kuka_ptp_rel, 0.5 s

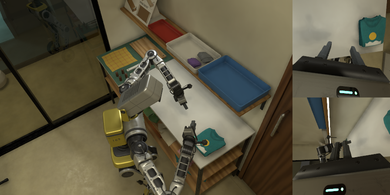R joints 79 76 -85 136 95 -8 -121, 402 -85 1092, 47 87 -17, 21 -29 -93, 12. L joints 112 45 -107 124 -96 77 79, 418 151 991, 31 0 -95, 0 -100 0, 60. Torso joints 403. Base. Camera 98 -870 2331, 4 65 -76, 98 -18 -11

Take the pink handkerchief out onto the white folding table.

R: PTP_REL {A1 -0.36, A2 -0.44, A3 0.21, A4 -0.68, A5 1.56, A6 -0.12, A7 -1.58}
L: PTP_REL {A1 -0.35, A2 -0.34, A3 -0.07, A4 -0.77, A5 0.21, A6 -0.14, A7 -0.45}
SET_base({forward -111.0, left -0.2, turn_left 0.24})
